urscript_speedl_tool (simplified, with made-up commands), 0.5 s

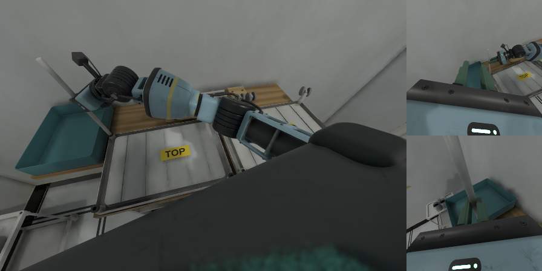R -407 286 354, -92 35 16, 17 0 99, 12. L -494 -32 48, 0 34 94, 89 43 -16, 26. Base. Head -23 54. Camera 524, 0 81 58, 100 0 0

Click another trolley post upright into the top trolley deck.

right: speedl(in_tool([0.008, 0.000, -0.017, 0.00, 0.01, -0.01]), a=5)
right: rq_move(180)
left: speedl(in_tool([0.000, 0.000, 0.000, 0.00, 0.00, 0.00]), a=5)
left: rq_move(195)
set_base([0.000, 0.000, 0.000])
set_head([0.00, 0.00])
